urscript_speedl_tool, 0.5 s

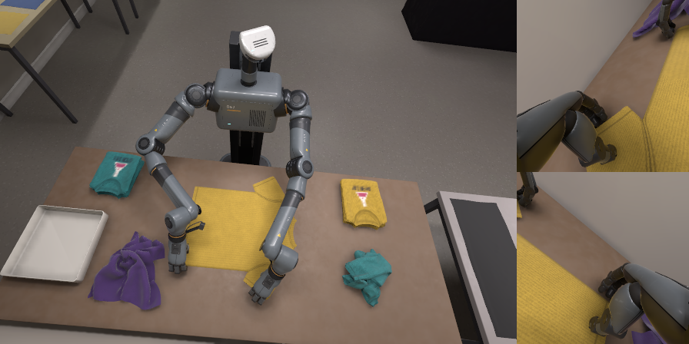R -224 1067 177, 0 100 -1, -7 -1 -100, 45, tips 17 16 124, 26 77 125, 6 79 124, -15 79 121. L 84 1067 79, -2 100 1, 59 1 81, 45, tips 17 -16 123, 26 -78 125, 6 -78 125, -15 -78 121. Base. Camera 1085, 6 87 49, 100 -7 0

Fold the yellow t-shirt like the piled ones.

speedl(in_tool([-0.001, -0.005, 0.001, 0.00, 0.00, 0.00]), a=5) # right
rq_move(149) # right
set_thumb([-0.001, 0.006, 0.000]) # right
set_index([0.000, -0.005, 0.000]) # right
set_middle([0.000, -0.005, 0.000]) # right
set_ring([0.002, -0.010, 0.000]) # right
speedl(in_tool([-0.001, 0.004, 0.000, 0.00, 0.00, 0.00]), a=5) # left
rq_move(185) # left
set_thumb([0.001, -0.034, -0.005]) # left
set_index([-0.001, 0.018, -0.002]) # left
set_middle([0.000, 0.010, -0.002]) # left
set_ring([0.002, 0.012, 0.000]) # left
set_base([0.000, 0.000, 0.000])
